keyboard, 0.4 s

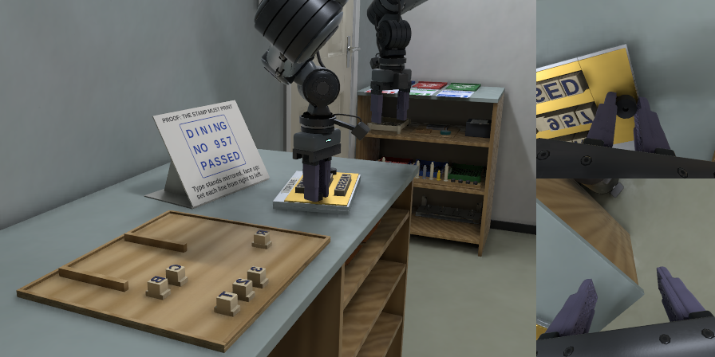R 314 269 1500, 0 100 0, 87 0 49, 74. L 93 344 1089, 0 100 0, -63 0 -77, 25. Base. Camera 382, 0 28 96, 100 1 0

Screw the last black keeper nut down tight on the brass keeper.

L> d1 e48 x10
